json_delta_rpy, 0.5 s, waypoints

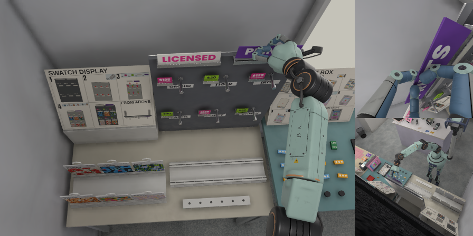R 790 -119 683, 90 13 -41, -43 27 -86, 21, tips 0 15 130, 17 11 108, -16 11 108. Base. Camera 207 200 1425, 41 -2 -91, -5 -100 0

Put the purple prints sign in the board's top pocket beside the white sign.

{"arm": {"position": {"x": 1.9, "y": -2.1, "z": -6.0}, "rotation": {"roll": -0.5, "pitch": -1.0, "yaw": 0.0}, "grip": 0.18, "thumb": {"thumb_x": 0.0, "thumb_y": 9.8, "thumb_z": -12.0}, "index": {"index_x": 0.1, "index_y": -1.3, "index_z": 0.8}, "middle": {"middle_x": 0.2, "middle_y": -0.9, "middle_z": 0.3}}, "base": {"forward": -0.6, "left": -0.3, "turn_left": 0.0}}
